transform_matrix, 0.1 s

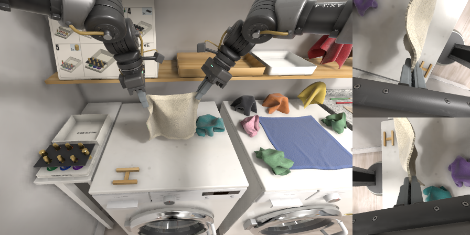R 578 -106 270, -7 52 -85, 99 13 0, 3. L 553 81 260, 1 -15 -99, -99 -13 1, 3. Base. Head -3 41. Camera 135 -4 557, 75 -4 -66, -5 -100 0
right matrix: -0.112 0.991 -0.072 0.578 0.845 0.133 0.518 -0.106 0.523 -0.003 -0.853 0.270; gripper: 0.003
left matrix: 0.134 -0.991 0.014 0.553 -0.979 -0.134 -0.151 0.081 0.151 0.006 -0.988 0.260; gripper: 0.003
base: 0.000 0.000 0.000
head: -0.052 0.720

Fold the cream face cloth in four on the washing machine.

right matrix: -0.144 0.986 -0.082 0.601 0.841 0.166 0.515 -0.094 0.521 0.005 -0.853 0.267; gripper: 0.000
left matrix: 0.176 -0.984 0.021 0.568 -0.973 -0.178 -0.150 0.097 0.151 0.006 -0.988 0.257; gripper: 0.001
head: -0.051 0.719
